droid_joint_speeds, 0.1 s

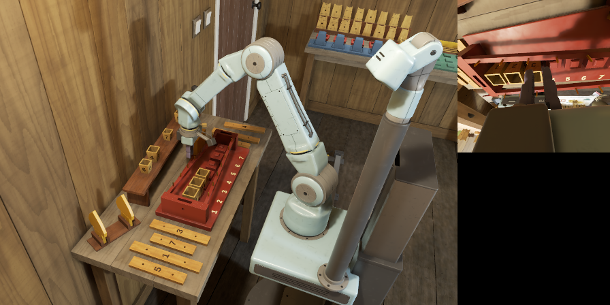R joints 16 29 8 112 -12 47 -25, 515 -62 148, -1 8 -100, 7 -99 -8, 13. Torso joints 517. Base. Camera 59 870 979, 24 -75 -62, -94 -35 5

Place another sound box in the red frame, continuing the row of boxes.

[-0.13, 0.35, -0.02, -0.91, -0.27, 0.65, -0.17, 0.82, 0.000, 0.000, 0.000, 0.00]
